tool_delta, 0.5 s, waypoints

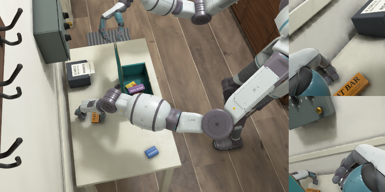R -140 1092 1022, 10 62 -78, -99 0 -12, 28, tips 22 33 153, 30 82 155, 6 83 154. L -237 1311 700, -1 100 0, 98 1 -19, 71, tips 21 -12 153, 30 -103 155, 6 -103 154. Base. Camera 1331, 1 85 53, 100 -1 0

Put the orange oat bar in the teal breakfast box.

R499500500500500500500i500500500 L499500502500500499488t501494500i500505500m500505500 B500500500
